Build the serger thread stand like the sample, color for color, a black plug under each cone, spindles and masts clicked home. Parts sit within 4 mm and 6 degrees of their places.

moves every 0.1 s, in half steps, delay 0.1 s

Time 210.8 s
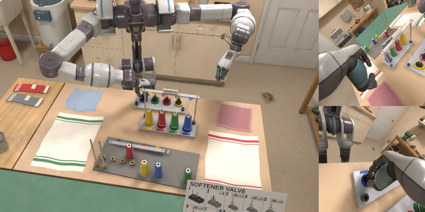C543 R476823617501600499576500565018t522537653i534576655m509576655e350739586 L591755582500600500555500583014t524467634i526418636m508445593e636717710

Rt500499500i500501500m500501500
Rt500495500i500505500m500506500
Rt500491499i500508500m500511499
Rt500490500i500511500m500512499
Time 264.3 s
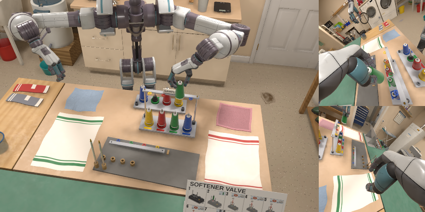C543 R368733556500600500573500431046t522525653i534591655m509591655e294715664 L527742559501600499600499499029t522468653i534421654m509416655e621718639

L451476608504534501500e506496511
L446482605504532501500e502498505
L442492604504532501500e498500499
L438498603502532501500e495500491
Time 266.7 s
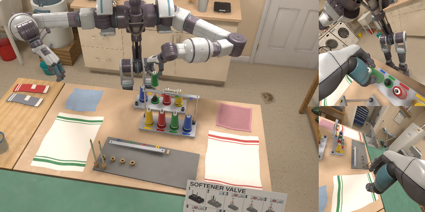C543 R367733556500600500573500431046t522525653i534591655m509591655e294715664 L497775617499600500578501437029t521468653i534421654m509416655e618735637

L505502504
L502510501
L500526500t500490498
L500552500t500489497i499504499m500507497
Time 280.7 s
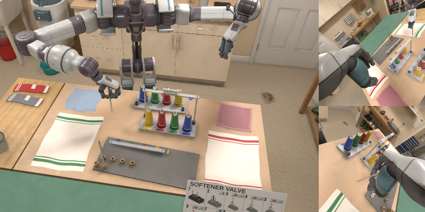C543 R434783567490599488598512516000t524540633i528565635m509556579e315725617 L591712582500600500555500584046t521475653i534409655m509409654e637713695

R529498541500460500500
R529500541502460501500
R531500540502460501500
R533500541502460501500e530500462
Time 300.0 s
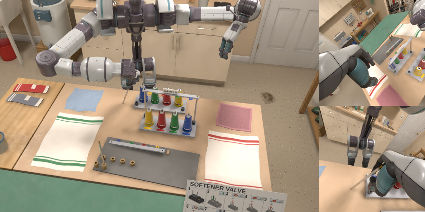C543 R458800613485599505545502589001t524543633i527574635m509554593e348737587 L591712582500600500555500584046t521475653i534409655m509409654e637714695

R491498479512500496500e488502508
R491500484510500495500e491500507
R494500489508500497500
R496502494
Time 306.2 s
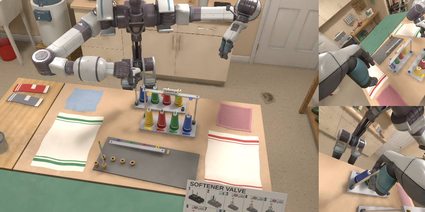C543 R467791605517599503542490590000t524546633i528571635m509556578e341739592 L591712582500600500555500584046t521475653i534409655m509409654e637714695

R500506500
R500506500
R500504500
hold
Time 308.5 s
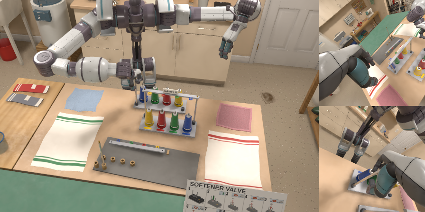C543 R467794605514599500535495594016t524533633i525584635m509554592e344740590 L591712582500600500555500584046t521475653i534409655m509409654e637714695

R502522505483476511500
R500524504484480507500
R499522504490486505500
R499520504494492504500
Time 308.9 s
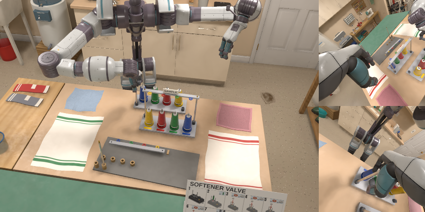C543 R468798605509599490519509598016t524533633i525584635m509554593e352738585 L591713582500600500555500584046t521475653i534409655m509409654e637714695

R497516503
R497512501
hold
R500504500
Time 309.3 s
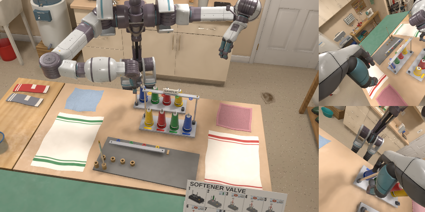C543 R467802606507599487515512598016t524533633i525584635m509554593e353739584 L591712582500600500555500584046t521475653i534409655m509409654e637714695

hold
R500500500
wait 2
Rt500501500i500498500
Rt500505500i501495500
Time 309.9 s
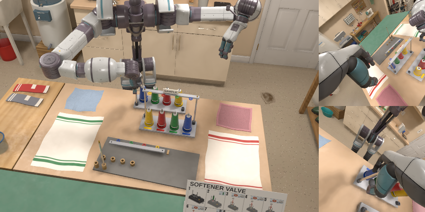C543 R467802606507599487516511598016t524533633i525584635m509555593e353739584 L591712582500600500555500584046t521475653i534409655m509409654e637714695

Ri501495500
Ri501495500
Ri500495500
Rt500501500i500495500
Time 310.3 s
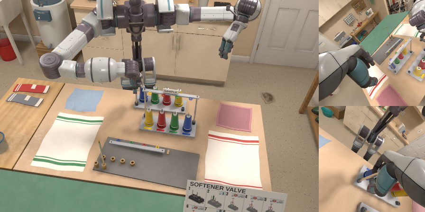C543 R467802606507599487516511598008t524538633i527578635m509555593e353739584 L591712582500600500555500584046t521475653i534409655m509409654e637714695

Rt500502500i500495500
Rt500503500i501495500
Rt500504500i501495500
Rt500504500i501495500
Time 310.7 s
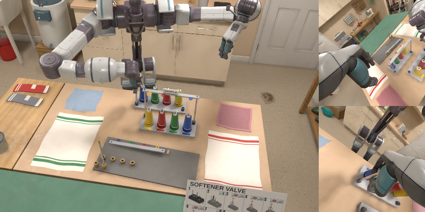C543 R467802606507599487516511598001t524541633i527571636m509555593e353739584 L591712582500600500555500584046t521475653i534409655m509409654e637714695

Rt500504500i500495500
Rt500500499i500499499
Rt500502498i500498498m500500497
Rt501503498i501497497m500499496
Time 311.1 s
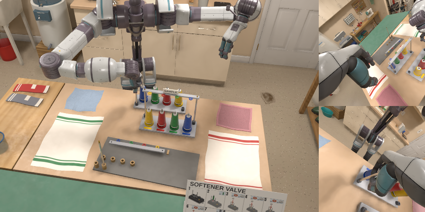C543 R467802606507599487516511598000t524541633i527569636m509555593e353739584 L591712582500600500555500584046t521475653i534409655m509409654e637714695

R500502500t501505498i501496498
R500508500m500500496
R500516500m500500496
R500522500m500500496
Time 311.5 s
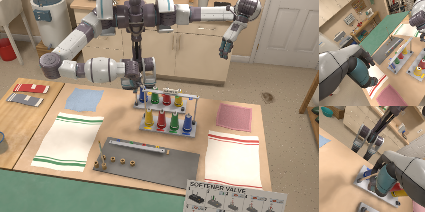C543 R467803606507599487516512598000t524542632i528568635m509554587e353740584 L591712582500600500555500584046t521475653i534409655m509409654e637714695

R498528499m500500496
R498534499500500500500e499510502
R499538497m500500496
R499538497
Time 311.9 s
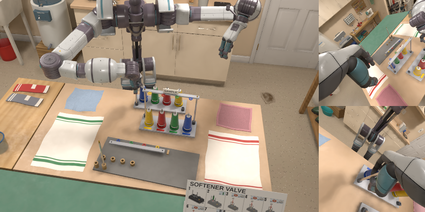C543 R467805606507599486516513598000t523542633i528567634m509554582e353740584 L591712582500600500555500584046t521475653i534409655m509409654e637713695

R497534497i500497499m500501497
R497522497
R498508495
R498498495
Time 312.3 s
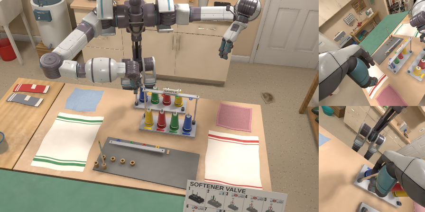C543 R467805606507599485515513598000t523541633i528567635m509555580e353740584 L591713582500600500555500584046t521475653i534409655m509409654e637714695

R497492497
R499490497
hold
hold
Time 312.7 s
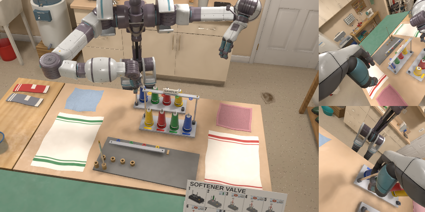C543 R467803606507599486516513598000t524542633i527568635m509555580e353740584 L591712582500600500555500584046t521475653i534409655m509409654e637714695

hold
R498494499
R498490499
hold
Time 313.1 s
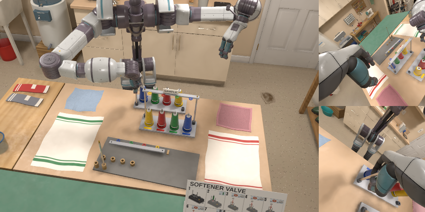C543 R467803606507599486516512598000t524542633i527568636m509555580e353739584 L591712582500600500555500584046t521475653i534409655m509409654e637714695

R500496500
hold
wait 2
R500492500
R500484500t500503499i501495497m500501499
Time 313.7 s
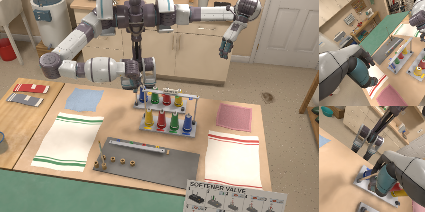C543 R467802606507599487516512598000t524542633i527568636m509555579e353739584 L591712582500600500555500584046t521475653i534409655m509409654e637714695

R500478500
R497478501
R497480501
R498484499
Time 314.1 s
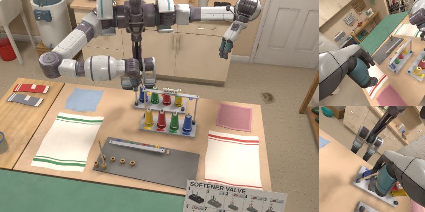C543 R467799606507599487515512598000t523542633i527568635m509556579e353738584 L591712582500600500555500584046t521475653i534409655m509409654e637714695

R498490499
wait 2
R500498500
R500500500
hold
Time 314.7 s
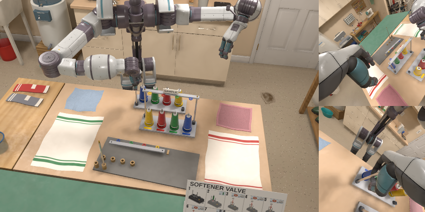C543 R467797606507599487516512598000t523542634i527568635m509556579e353737584 L591712582500600500555500584046t521475653i534409655m509409654e637714695

hold
hold
R500500500
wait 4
Rt500502499i500498499
R498496499t500499500i500501500
hold
Rt500499500
Rt500499500i500501500
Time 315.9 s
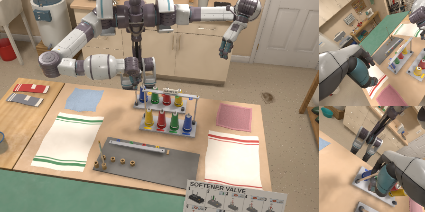C543 R467796606507599487516512598002t523541634i527570635m509556579e353737584 L591712582500600500555500584046t521475653i534409655m509409654e637714695

Rt500498500
Rt500495500i499506500m500500501
Rt501492500i499511500m500499506
Rt501491501i498512499m500498509
Rt501495500i499508500m500499509
Rt500499499m500501506
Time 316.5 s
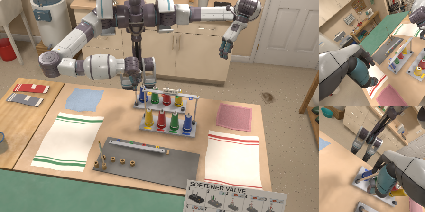C543 R467796606507599487516512598015t524532634i526581635m509554586e353737584 L591712582500600500555500584046t521475653i534409655m509409654e637714695

Rm500500507
R500490500t500501500m500500504
R500476500
R500456500
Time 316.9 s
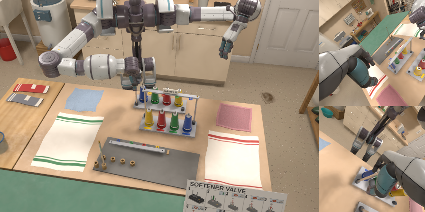C543 R467795606507599487516512598016t524532633i526583635m509555593e353736584 L591712582500600500555500584046t521475653i534409655m509409654e637714695

R500438500
R501418498e500454494
R501402498e503444493
R495402481500502500500e494446498
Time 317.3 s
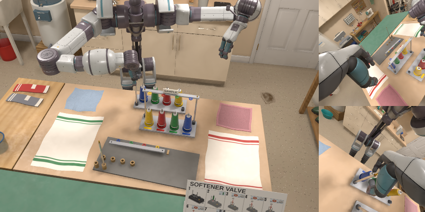C543 R467783606508599487516512598016t524532634i526583635m509555593e353730583 L591712582500600500555500584046t521475653i534409655m509409654e637714695

R484418453502508501500e484458507
R474444423502518501500e470472516
R471468405500526500500e463484522
R467490397500534500500e463494524
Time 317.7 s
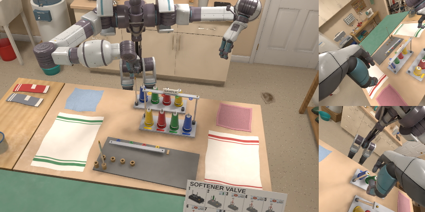C543 R465766598507599487522512597016t524532634i526583635m509555593e350721584 L592712582500600500555500584046t521475653i534409655m509409654e637714695

R467500397500538500500e465498523
R469508398499538502500e470500521
R469508398499538502500e476500518
R469508398497538501500e478500517
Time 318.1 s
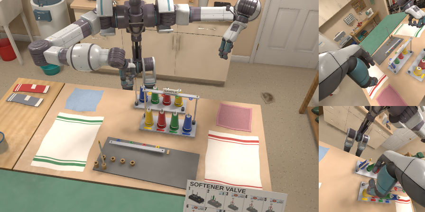C543 R457765574503599486548511587016t524532634i526583635m509555593e341720590 L591712582500600500555500584046t521475653i534409655m509409654e637714695

R469512400498540499500e482504512
R469512400498540499500e486502509
R469512400497540501500e491500507
R470510400497538501500e497500503
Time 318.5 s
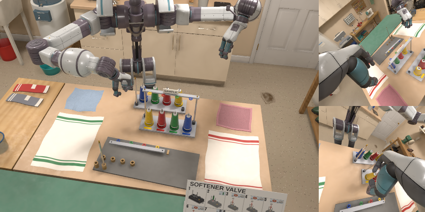C543 R450767553499599486571511570016t524532634i526583635m509555593e339721592 L591713582500600500555500584046t521475653i534409655m509409654e637714695

R470510400497538501500
R471512398500538500500
R469510398498538499500e506498496
R469512398497540501500e509494495
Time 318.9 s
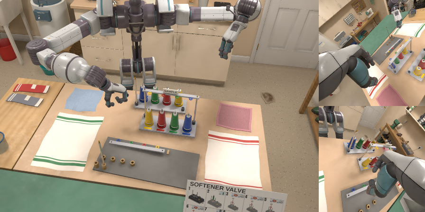C543 R444769532495599488587511548016t524532634i526583635m509555593e340722591 L591712582500600500555500584046t521475653i534409655m509409654e637714695

R469510398497540501500e512494492
R470512400497538501500e518500488
R471512398497538501500e518500486
R471512398497538501500e524500484
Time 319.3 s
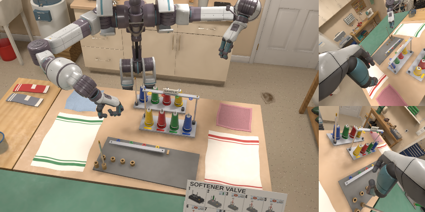C543 R438770514491599489596511526016t524532634i526583635m509555593e342721589 L591712582500600500555500584046t521475653i534409655m509409654e637714695

R470514396497538501500e530500479
R470510396497532501500e537498478
R470512400497524501500e545500473
R476512418497514501500
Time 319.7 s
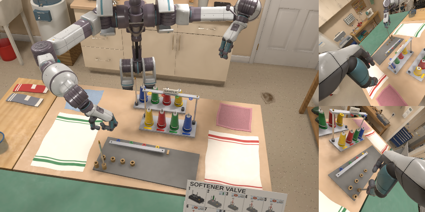C543 R431772493489599492599511500016t524532634i526583635m509555593e349721585 L591712582500600500555500584046t521475653i534409655m509409654e637714695

R484508442497508501500
R493504469
R498502488
hold
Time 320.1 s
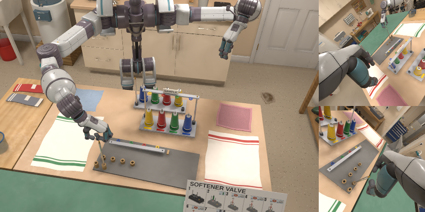C543 R428774480488599492599511493016t524532634i526583635m509555593e356722581 L591713581500600500555500584046t521475653i534409655m509409654e637714695

hold
R500502500
R500512500
R502528501
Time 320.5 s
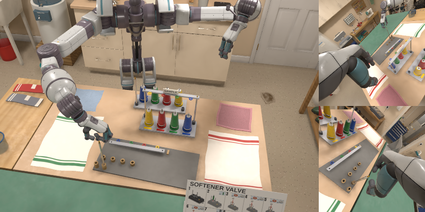C543 R428774480488599491599512493016t524532634i526583635m509555593e356722581 L591712582500600500555500584046t521475653i534409655m509409654e637714695

R501552503
R500572504e497528503
R500590504e499534504
R501594503e503540503
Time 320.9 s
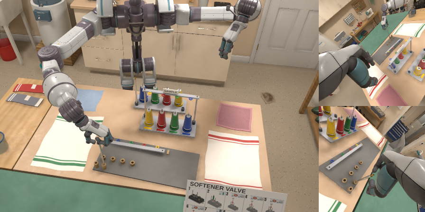C543 R428786480488599492599512493016t524532634i526583635m509555593e356728581 L591713582500600500555500584046t521475653i534409655m509409654e637714695

R502586501e506540502
R500572500
R500550500
R500530500
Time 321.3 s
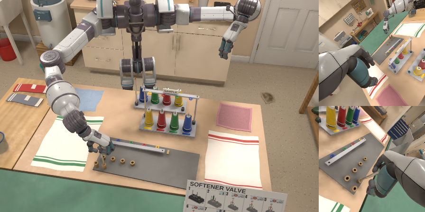C543 R428803480488599492599512493016t524532634i526583635m509555593e357735581 L591712582500600500555500584046t521475653i534409655m509409654e637714695

R500512500
hold
R500502500
hold
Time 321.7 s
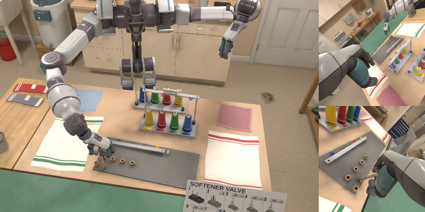C543 R428805480488599491599512493016t524532634i526583635m509555593e358736581 L591712582500600500555500584046t521475653i534409655m509409654e637714695

Rt500502500i500498500
R500502500t501505500i501495500
hold
Ri500495500
Rt500502500i500495500
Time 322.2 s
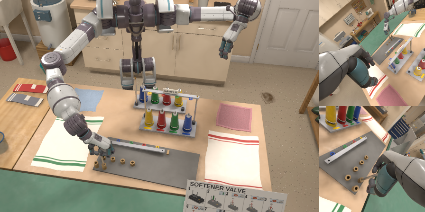C543 R428805480488599492599512493010t524536634i526579635m509555593e358736581 L591712582500600500555500584046t521475653i534409655m509409654e637714695

Ri501495500
Rt500502500i501495500
Rt500503499i501495500
Rt499504499i500495500
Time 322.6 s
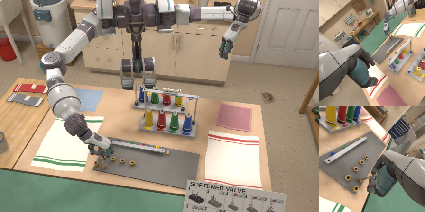C543 R428805480488599492599512493005t524538634i527573635m509555593e358736581 L591712582500600500555500584046t521475653i534409655m509409654e637714695

Rt499501500i500495500
Rt500499500i500495500
Rt500501499i500499499
Rt501505498i501498498m500500497
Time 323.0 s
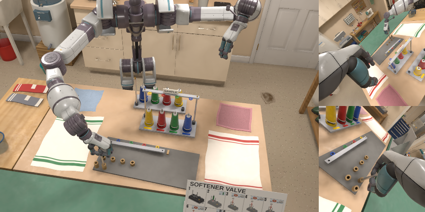C543 R428805480488599492599512493001t524540634i527568636m509555593e358736581 L591712582500600500555500584046t521475653i534409655m509409654e637714695

Rt501507497i501497497m500499496
R500498500
R500486500t501507498i501495498m500500496
R500470500m500500496
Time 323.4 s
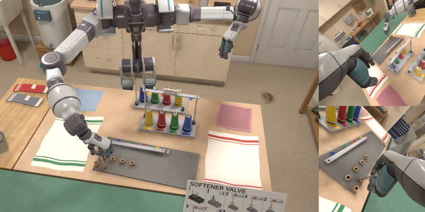C543 R428805480488599492599512493000t524541633i528568635m509554589e357736581 L591712582500600500555500584046t521475653i534409655m509409654e637714695

R501450498m500500496
R503438503m500500496e494468500
R511424517e483458504
R519410533m500500496e472454511
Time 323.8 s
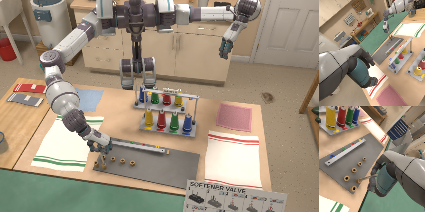C543 R428795481488599491599512493000t524541633i528568636m509554584e355729582 L591712582500600500555500584046t521475653i534409655m509409654e637714695

R529410552e466458517
R538416567m500501497e462462520
R544424575e464464520
R548430581e469468520
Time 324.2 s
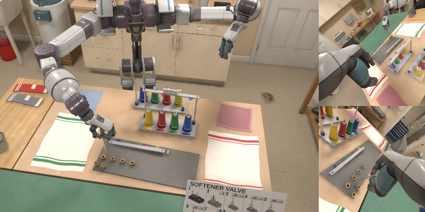C543 R433778490487599491599512493000t524541634i528568636m509555580e350723584 L591712582500600500555500584046t521475653i534409655m509409654e637714695

R550432582503502499500e474468518
R549436584e478468517
R553442585e484470513
R554438586e487468510
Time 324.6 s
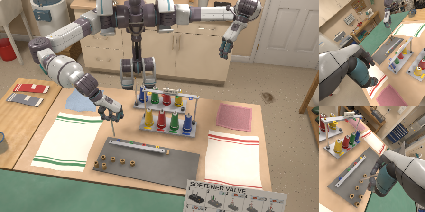C543 R445763510487599491599512492000t524541634i528568636m509555580e343714589 L591712582500600500555500584046t521475653i534409655m509409654e637713695

R557442585503502499500e493470506
R558444583e499472502
R562444582e507468498
R564450583
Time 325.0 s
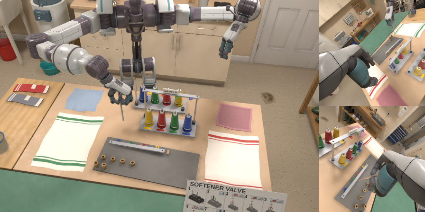C543 R456751527487599491599512491000t524541634i528568636m509555580e342708590 L591712582500600500555500584046t521475653i534409655m509409654e637714695

R568450583
R569454581503502499500
R573458578e532462485
R577462577
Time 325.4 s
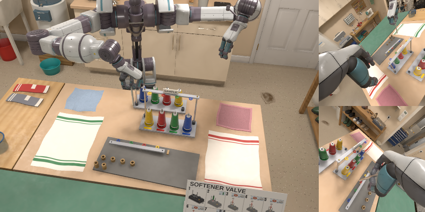C543 R468742542487599491599512490000t524541634i528568636m509555580e346703588 L591712582500600500555500584046t521475653i534409655m509409654e637714695

R581464577500502500500
R585468574
R588474571e566462474
R591480568e572462475
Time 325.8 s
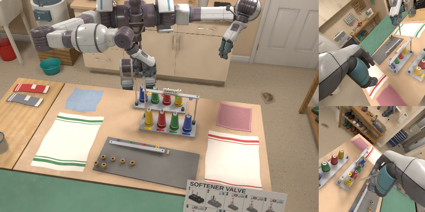C543 R487734560487599491599512488000t524541634i528568636m509555580e359693582 L591712582500600500555500584046t521475653i534409655m509409654e637714695

R597486566503502499500e579464473
R599492560e586470473
R600500557e592474474
R601502555e594476479
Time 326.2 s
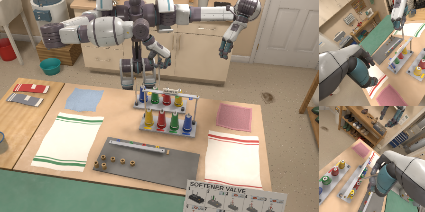C543 R507732573487599493598512487000t524541634i528568636m509555580e378686577 L591713582500600500555500584046t521475653i534409655m509409654e637714695

R597520553e596486480
R594536552499502497500e593494483
R581564547e580512482
R569580538501502498500e573526484
